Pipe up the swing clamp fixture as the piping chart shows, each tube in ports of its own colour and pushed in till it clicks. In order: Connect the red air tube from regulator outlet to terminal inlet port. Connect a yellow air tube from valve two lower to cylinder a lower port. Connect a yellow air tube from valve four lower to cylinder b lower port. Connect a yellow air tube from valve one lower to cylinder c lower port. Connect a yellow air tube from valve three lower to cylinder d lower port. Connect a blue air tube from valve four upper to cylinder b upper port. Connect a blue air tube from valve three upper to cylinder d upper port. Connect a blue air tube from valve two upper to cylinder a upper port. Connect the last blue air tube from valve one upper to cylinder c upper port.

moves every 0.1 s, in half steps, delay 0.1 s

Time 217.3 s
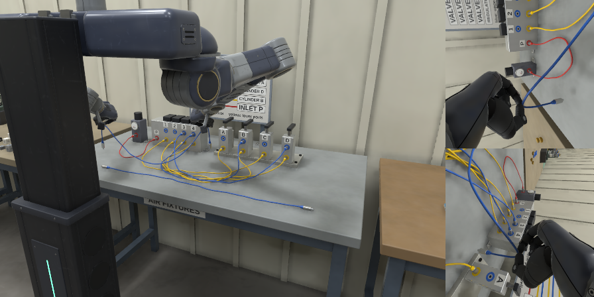C519 R482591575531564570409500541000t518538606i520552608m506545563r490543556l478542551e536517480 L370591583444564552432500426000t517461607i519449608m507455563r489457556l478459551e326508508

R491504509 L450504506500474500500
R492502506 L456502505500476500500e503502505
R494502505 L464502504501480502500e504500509
R495502504 L472500502501486502500
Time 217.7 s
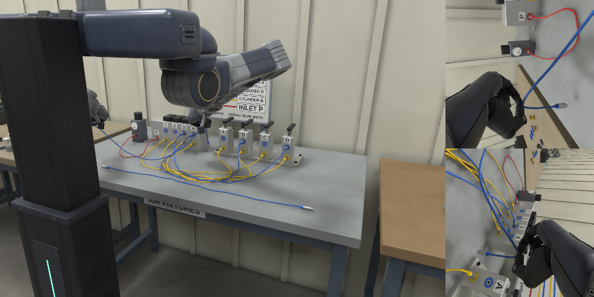C519 R480592577531564570409500541000t518538606i520552608m506545563r490543556l478542551e533518482 L360592584435564541447500415000t517461607i519449608m507455563r489457556l478459551e326509509

R496502502 L480500501500490500500
R498500501 L487500500500492500500
hold
hold
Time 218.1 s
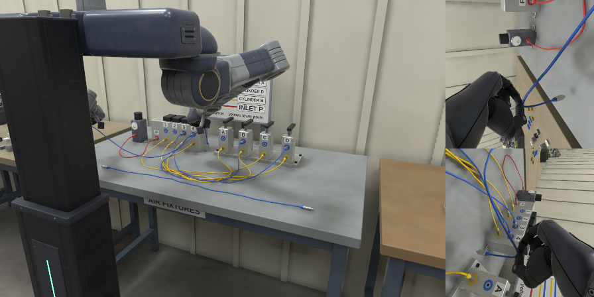C519 R479592578531564570409500541000t518538606i520552608m506545563r490543556l478542551e533518483 L356592584433564537452500413000t517461607i519449608m507455563r489457556l478459551e326509509

hold
hold
hold
R503498496
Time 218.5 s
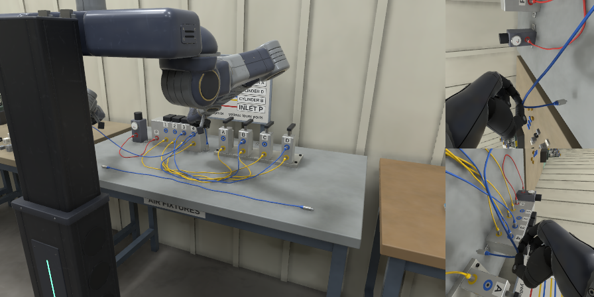C519 R479592578531564570409500541000t518538606i520552608m506545563r490543556l478542551e533518483 L357592584433564537451500413000t517461607i519449608m507455563r489457556l478459551e326509509

hold
hold
hold
hold
